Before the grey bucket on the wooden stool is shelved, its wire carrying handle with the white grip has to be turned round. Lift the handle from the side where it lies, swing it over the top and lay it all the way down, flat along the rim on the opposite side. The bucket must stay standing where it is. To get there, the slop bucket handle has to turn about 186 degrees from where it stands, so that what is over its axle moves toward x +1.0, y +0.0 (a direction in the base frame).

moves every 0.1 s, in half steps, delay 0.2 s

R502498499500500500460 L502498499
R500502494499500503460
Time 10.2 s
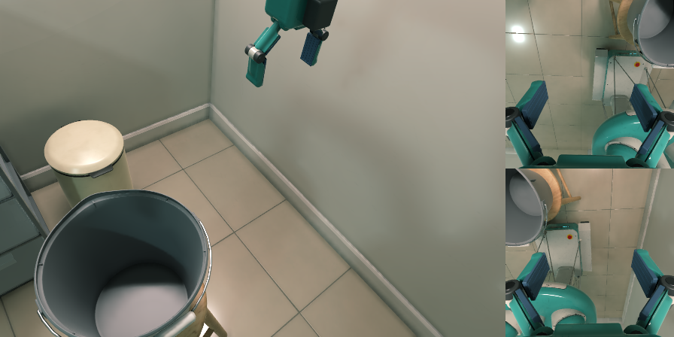C550 R524574360500600500578500563096e573515307 L422578263500600500578500563096e467510207

R499510485495498504460
R498526469488496508460
R497544450480494516460
R496560434474492522460
R495572425470490528464
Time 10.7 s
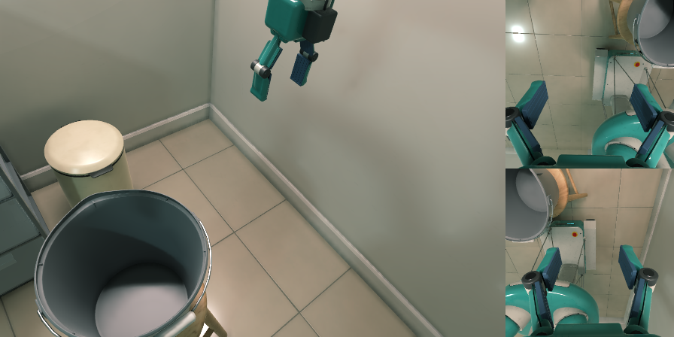C550 R524579356496600494577507564063e575515307 L422578263500600500578500563096e467510207

R492580422465488532500 L499496498
R492582424463488532500
R491584427462488530500 L500498500
R492584431461486533500
R493584437461486533500
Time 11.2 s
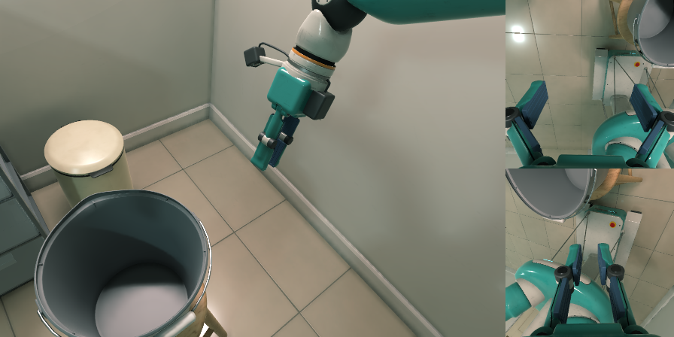C550 R522599336473589463563545563020e581515309 L422577263500600500578500563096e467510207

R493584443461488533500
R493582450461488533500
R493580456461488533500
R491578463461486533500
R491578467461486533500
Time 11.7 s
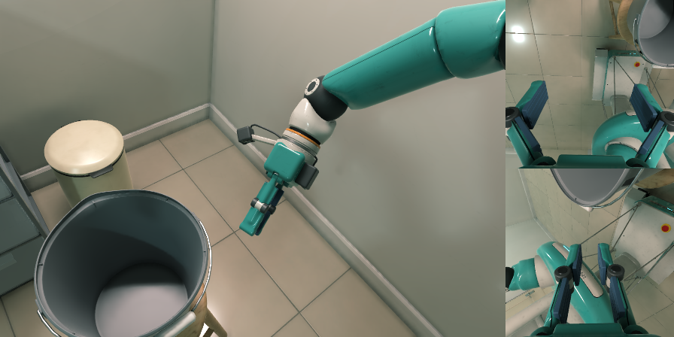C550 R519622321457559431538581545020e579532324 L422578263500600500578500563096e467510207

R493574475463488532500
R495570480465490532500
R495560487469490526500
R495548491476492521500
R496532495484494514500
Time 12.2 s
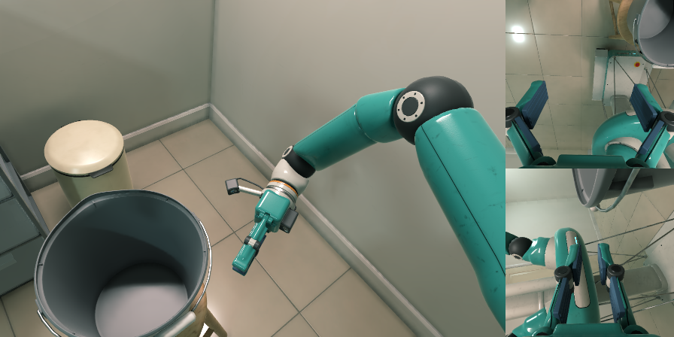C550 R517643314454517413507598516020e572567337 L422578263500600500578500563096e467510207

R499518496490496508500
R499508498495498504500
hold
hold
hold
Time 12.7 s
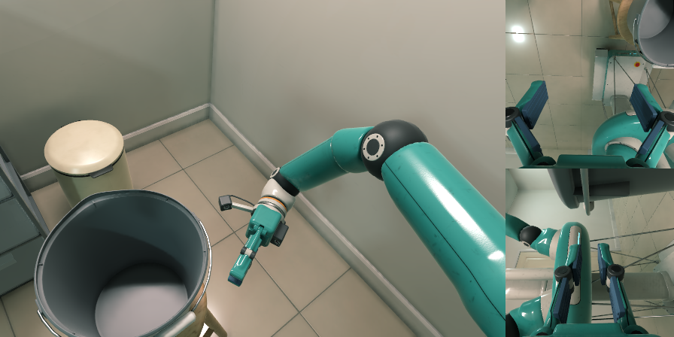C550 R516649313457503410497600504020e568587337 L422578263500600500578500563096e467510207

hold
hold
R502496499
hold
hold
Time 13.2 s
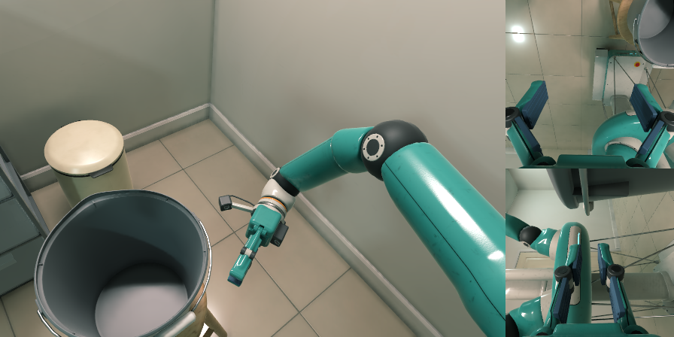C550 R516649313457503410497600504020e568587337 L422578263500600500578500563096e467510207

R497496499
R487496500
R477496502
R469496502
R467496503
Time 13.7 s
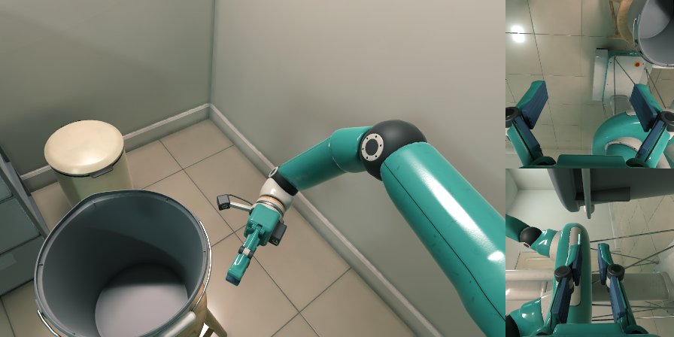C550 R515649313457503410497600505020e567587337 L422578263500600500578500563096e467510207

R472496504499500503500
R477496502
R484498502
R492498501
hold
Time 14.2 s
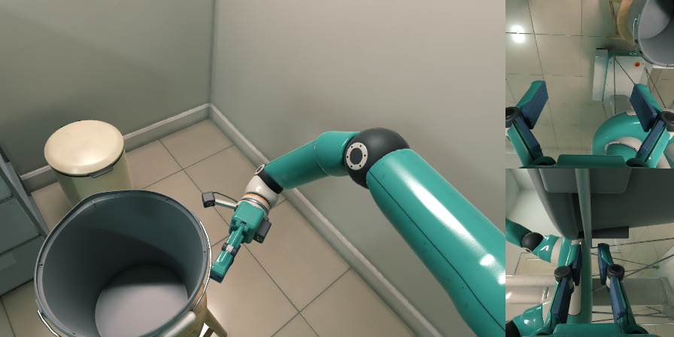C550 R507649314457502410496600504020e562590335 L422578263500600500578500563096e467510207

hold
R500496500500502500480
hold
hold
hold
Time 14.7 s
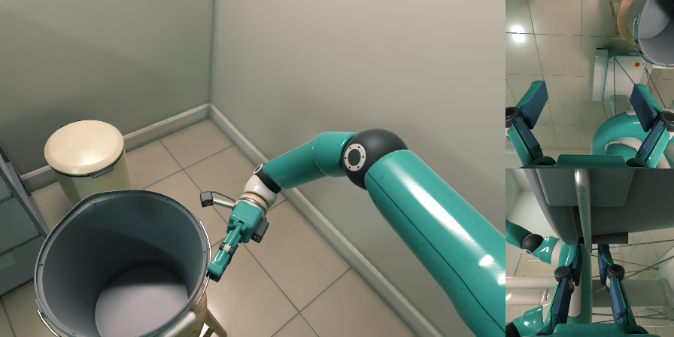C550 R507649314457502410496600504020e561590335 L422578263500600500578500563096e467510207

hold
hold
hold
hold
hold
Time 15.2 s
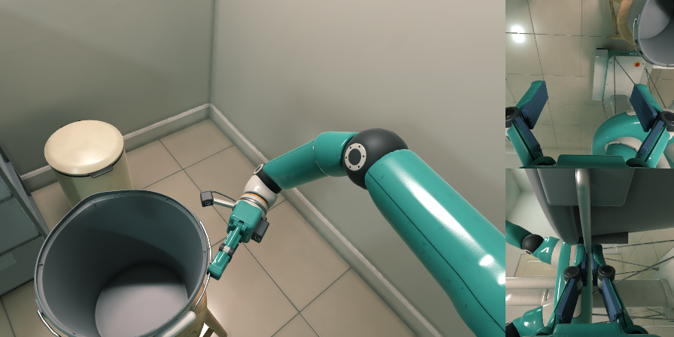C550 R507649314457502410496600504003e562590335 L422578263500600500578500563096e467510207

hold
R501492497496500495500
R501486497490498491500
R500476500482498485500
R499464503471500478500
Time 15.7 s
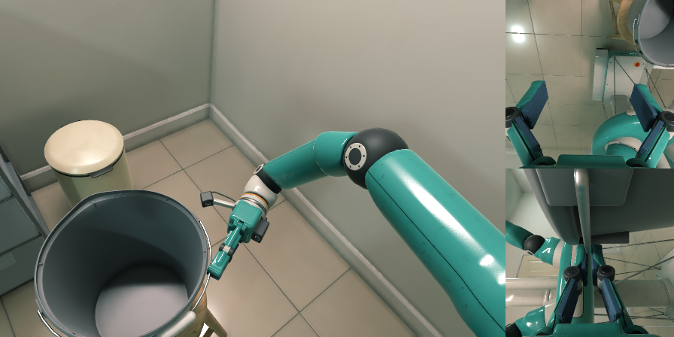C550 R507648314457501410499600502003e562590335 L422578263500600500578500563096e467510207

R496452506460500470500
R491444510451500462500
R486442515447500459500
R482444521447500459500
R480448526447500459500
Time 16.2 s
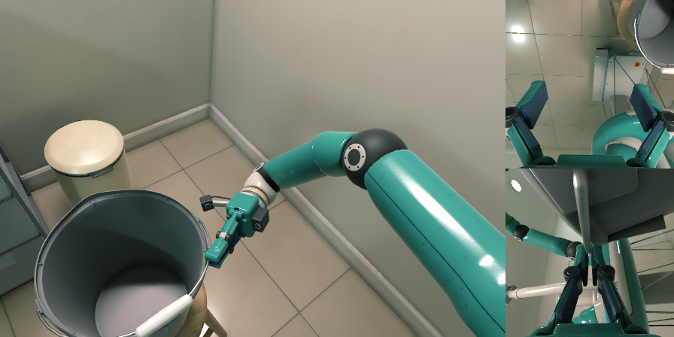C550 R505637316455483412525592469003e561590335 L422578263500600500578500563096e467510207

R476452530447500457500
R472458533447500457500
R469464539447500459500
R468472541447502459500
R466478542447502457500
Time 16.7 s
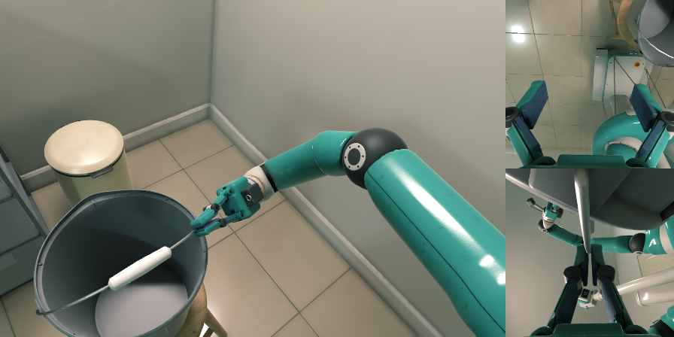C550 R499625324444463426554551433003e561590335 L422578263500600500578500563096e467510207

R465484544447500457500
R463492545447500457500
R464500547447500457500
R465508544447502457500
R465516544447502457500
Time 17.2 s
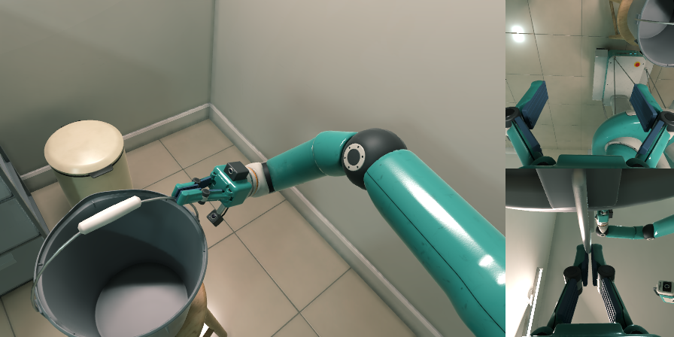C550 R489622336428457446563492422003e561590335 L422578263500600500578500563096e467510207

R466522542447500457500
R469528539449500457500
R472534533449500457500
R475540530449500457500
R478546527447500457500
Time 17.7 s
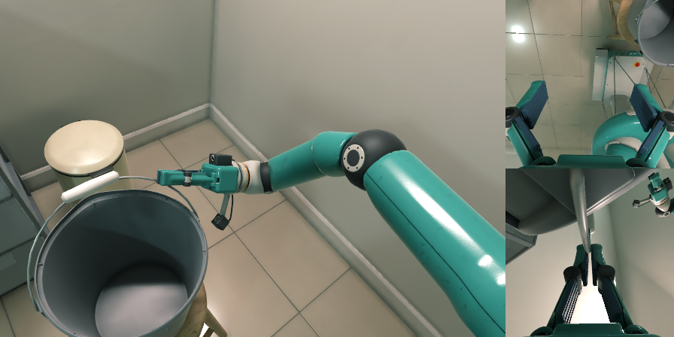C550 R481627347414465464550440438003e561590335 L422578263500600500578500563096e467510207

R482550521449500457500
R486550515452502460500
R491544510458500464500
R496538506461500469500
R499530503470500475500
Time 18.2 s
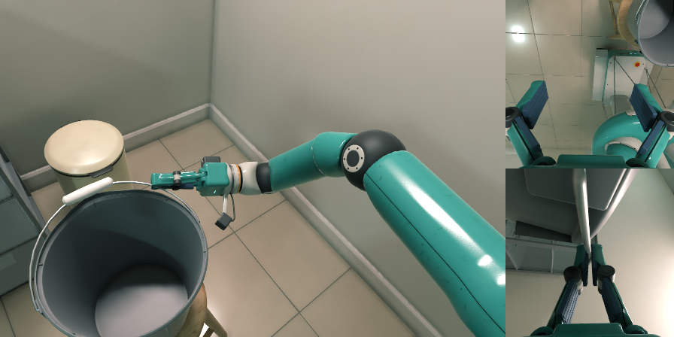C550 R475641354403489477516403480003e561590335 L422578263500600500578500563096e467510207

R500522500478500480500
R500514500485500488500
R499508498491500493500
hold
hold
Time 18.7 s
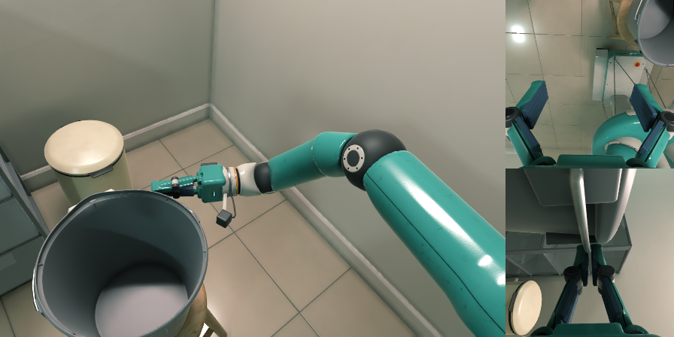C550 R474648355403501478498400502003e561590335 L422578263500600500578500563096e467510207

R500496500500500500500
hold
hold
R502496499500500500514
hold
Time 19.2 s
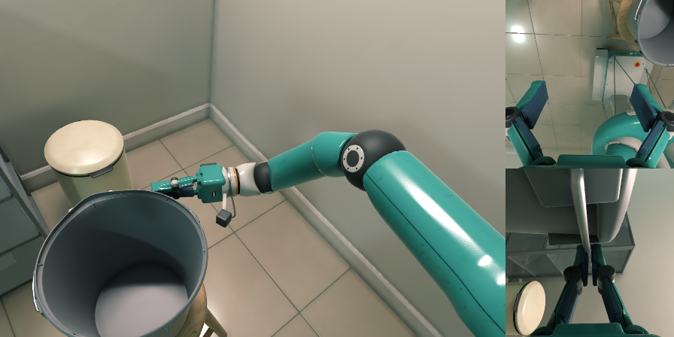C550 R474649355403502477497400503003e561590335 L422578263500600500578500563096e467510207

hold
hold
hold
hold
R502498499500500500540
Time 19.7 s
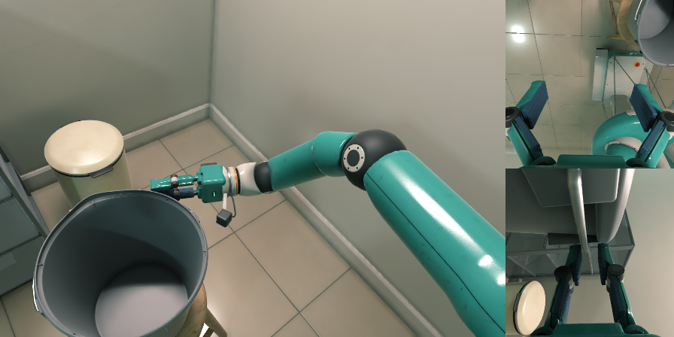C550 R474648355403502477497400503020e561590335 L422578263500600500578500563096e467510207

R509498501500500500540
R521496505500500500540
R540486511500500500540
R557476516500500500540
R566454519500500500536
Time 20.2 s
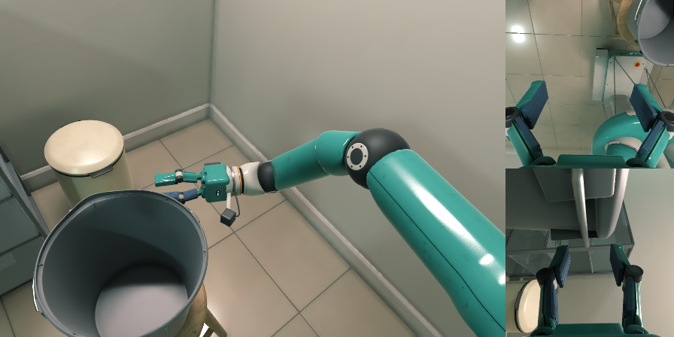C550 R477648356403502478497400503057e562590335 L422578263500600500578500563096e467510207

R568436518
R557426516
R542430511
R525446506
R514464504
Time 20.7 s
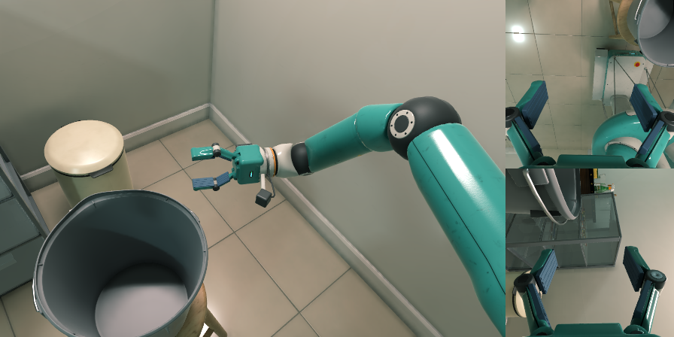C550 R493635360402502478497400504086e574576339 L422578263500600500578500563096e467510207

hold
R502494499
hold
hold
hold
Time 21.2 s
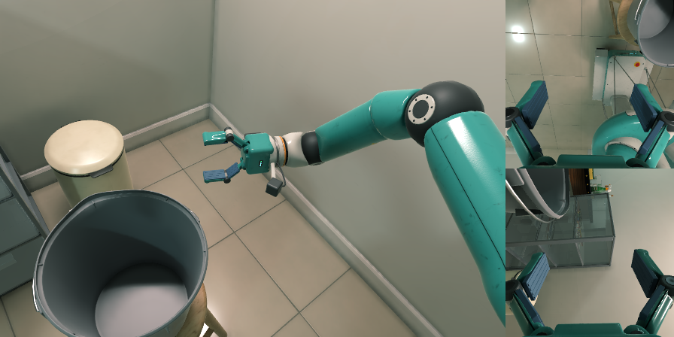C550 R496629361403502478497400504096e578569339 L422578263500600500578500563096e467510207

hold
hold
hold
hold
hold
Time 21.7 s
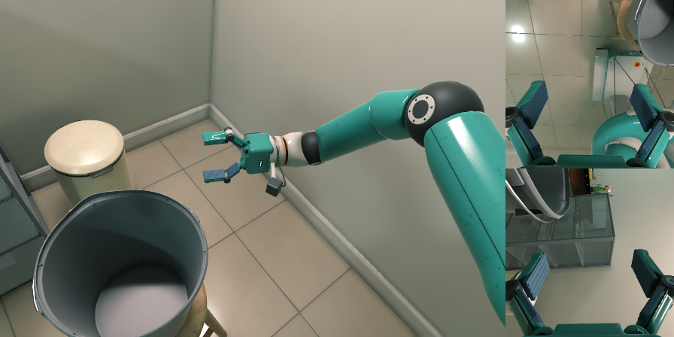C550 R496629361403502478497400504096e578569339 L422578263500600500578500563096e467510207

hold
hold
hold
hold
hold
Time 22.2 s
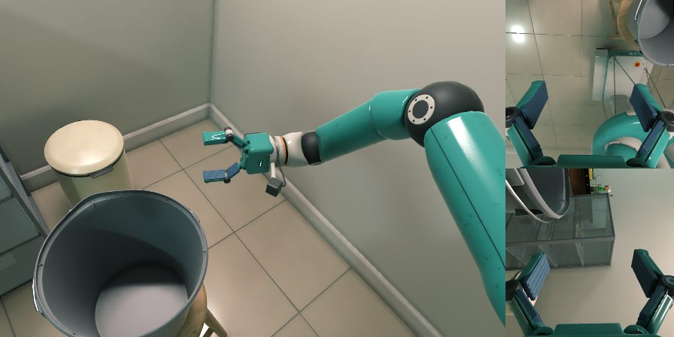C550 R496629361403502478497400504096e577569339 L422578263500600500578500563096e467510207

hold
hold
hold
hold
hold
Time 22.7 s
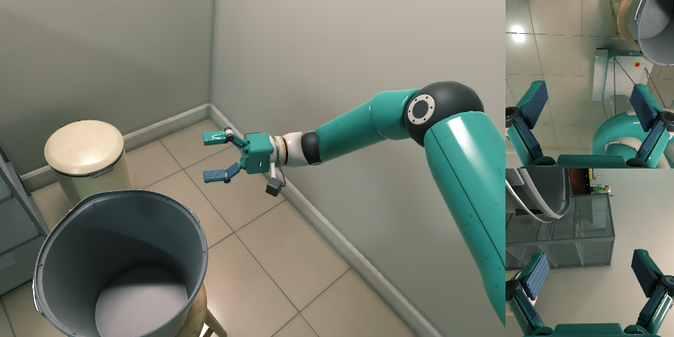C550 R496629361403502478497400504096e577569339 L422578263500600500578500563096e467510207

done
